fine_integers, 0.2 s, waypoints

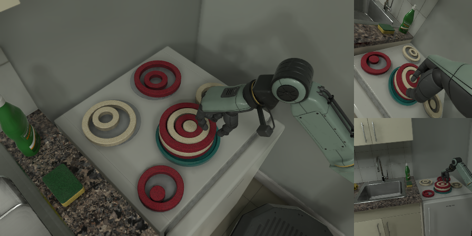R 502 85 998, 1 1 -100, 98 18 1, 12, tips 19 34 148, 21 78 150, 8 52 90, -13 48 79. Base. Camera 358 485 1614, 32 -49 -81, -81 -59 3
50162,8547,99775,20125,24104,123,1236,1916,3369,14848,2053,7815,14968,778,5216,9008,-1326,4833,7935,0,0,0

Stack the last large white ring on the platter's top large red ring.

54597,9636,100029,19492,24538,234,1250,1931,3337,14849,2032,7881,14971,772,5205,9006,-1327,4834,7925,-5,0,0
